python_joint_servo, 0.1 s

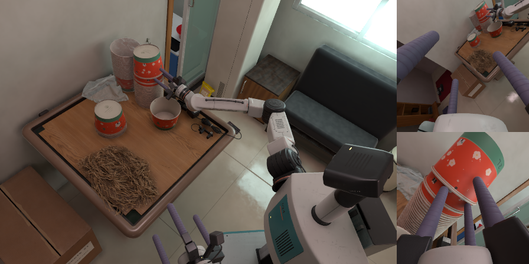R joints 127 113 47 95 -49 41 14, 538 -862 242, 73 -68 13, -10 9 99, 58. L joints 153 57 58 114 -3 -35 124, 533 34 566, 32 -91 -25, -90 -22 -38, 116. Torso joints 659. Camera 596 276 1278, -17 -58 -79, -99 10 14
right.servo_j([2.215, 1.965, 0.815, 1.665, -0.861, 0.711, 0.243])
right.gripper.move(0.058)
left.servo_j([2.664, 0.995, 1.007, 1.993, -0.052, -0.614, 2.170])
left.gripper.move(0.116)
torso.move(0.659)

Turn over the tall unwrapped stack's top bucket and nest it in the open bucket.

right.servo_j([2.226, 1.963, 0.810, 1.659, -0.884, 0.713, 0.256])
